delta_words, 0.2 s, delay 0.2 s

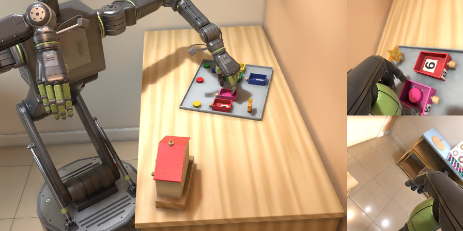R -313 640 915, 0 100 0, 28 0 -96, 96, tips 15 -12 123, 21 106 124, 4 106 125, -13 107 122, -28 104 102. L 172 946 1407, 10 100 2, -56 4 83, 33, tips 15 -14 124, 15 -80 125, 7 -44 71, -10 -40 63, -22 -40 57. Base. Camera 1000, -3 61 79, 100 4 0

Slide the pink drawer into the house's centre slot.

R right 0 L left 13 up 1 away 4 tipaway 4 cw 23 tipright 17 open 3t500502500i500499500m500500503r500500503l500500502 B500500500
